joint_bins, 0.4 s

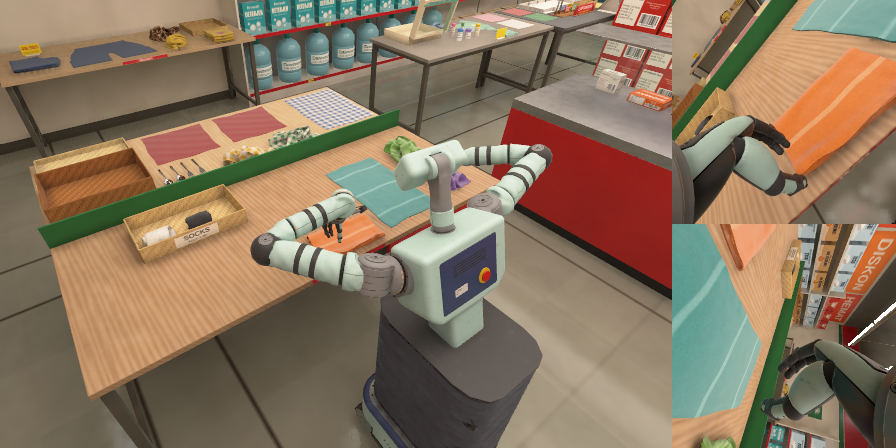R joints 96 112 -85 125 47 -21 13, 580 -363 923, 71 -32 -63, 51 85 15, 40, tips 13 13 104, 18 65 105, 3 66 105. L joints 95 66 -61 134 109 -113 126, 455 128 864, -20 0 -98, -98 0 20, 40, tips 13 -13 104, 18 -66 105, 3 -66 105. Torso joints 110. Base. Camera -413 749 1814, 62 -45 -64, -58 -81 0

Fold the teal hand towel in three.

61 140 189 122 224 79 207 125 128 128 128 128 128 128 128 128 128 127 128 128 128 127 128 128 127 128 128 128 128 128 128 128 128 128 129 128 128 128
